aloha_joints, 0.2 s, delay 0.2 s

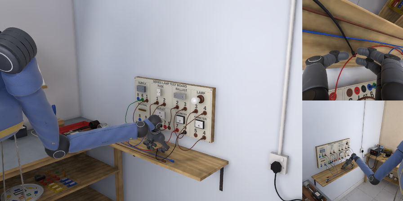R joints 29 -9 53 88 -17 -83 -116, 853 -525 843, 54 12 -83, 11 97 21, 18, tips 0 -21 159, 15 20 160, -15 19 160. Torso joints 887. Base. Camera -832 -1059 1577, 92 31 -24, 32 -95 -1
[0.507, -0.159, 0.930, 1.529, -0.288, -1.451, -2.020, 0.12, 0.000, -0.021, 0.159, 0.015, 0.020, 0.160, -0.015, 0.019, 0.160, 0.887, 0.000, 0.000, 0.000]

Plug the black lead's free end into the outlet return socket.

[0.521, -0.134, 0.880, 1.457, -0.219, -1.406, -2.038, 0.12, 0.000, -0.021, 0.158, 0.015, 0.020, 0.160, -0.015, 0.019, 0.160, 0.887, 0.000, 0.000, 0.000]
